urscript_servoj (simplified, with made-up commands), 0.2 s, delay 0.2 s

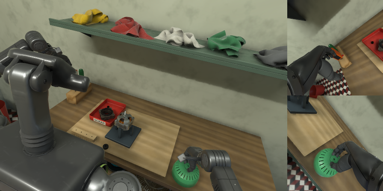R joints 107 105 -99 127 86 -54 3, 367 -396 73, 0 0 -100, 94 34 0, 23, tips 15 28 124, 23 65 125, 6 67 125, -10 40 59, -21 40 53. L joints 103 71 -63 103 79 -89 30, 500 376 255, 0 0 -100, -100 0 0, 69, tips 15 -5 124, 21 -89 125, 5 -89 125, -12 -89 122, -27 -91 109. Torso joints 201. Base. Camera -126 -300 711, 79 24 -56, 36 -93 11
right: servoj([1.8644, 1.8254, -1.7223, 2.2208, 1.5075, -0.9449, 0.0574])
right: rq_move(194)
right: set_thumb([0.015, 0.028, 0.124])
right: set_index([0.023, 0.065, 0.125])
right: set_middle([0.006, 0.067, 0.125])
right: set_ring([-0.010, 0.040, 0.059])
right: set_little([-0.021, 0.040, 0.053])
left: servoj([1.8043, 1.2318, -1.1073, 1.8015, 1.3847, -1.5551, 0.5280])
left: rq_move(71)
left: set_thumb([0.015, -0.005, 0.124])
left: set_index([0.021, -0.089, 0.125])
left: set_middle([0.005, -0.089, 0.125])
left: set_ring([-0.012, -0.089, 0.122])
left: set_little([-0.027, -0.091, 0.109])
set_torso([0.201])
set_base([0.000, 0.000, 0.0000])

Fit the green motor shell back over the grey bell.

right: servoj([1.9115, 1.8073, -1.5767, 2.2081, 1.6116, -1.1052, 0.0627])
right: rq_move(233)
right: set_thumb([0.016, 0.041, 0.121])
right: set_index([0.023, 0.060, 0.124])
right: set_middle([0.006, 0.061, 0.123])
right: set_ring([-0.011, 0.042, 0.056])
right: set_little([-0.021, 0.041, 0.051])
left: rq_move(70)
left: set_thumb([0.014, -0.004, 0.124])
left: set_ring([-0.012, -0.090, 0.122])
left: set_little([-0.028, -0.091, 0.109])
set_base([0.000, 0.000, -0.0001])
